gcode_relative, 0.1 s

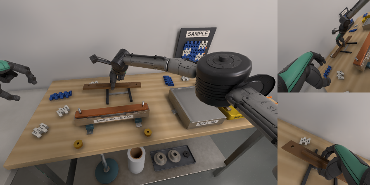R 709 -3 906, 1 21 -98, 99 -11 -1, 34, tips 15 22 124, 24 71 125, 6 71 125, -10 42 57, -20 38 54. L 534 272 1047, 30 -18 -94, -81 47 -35, 50, tips 15 -14 124, 24 -79 125, 6 -80 126, -10 -40 66, -21 -39 59. Base. Head -12 31. Camera 148 -18 1300, 76 -17 -63, -20 -98 3

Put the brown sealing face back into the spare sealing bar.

T1 G91 G1 X-16.0 Y0.8 Z8.6 A0.0 B0.1 C0.8 S19.2
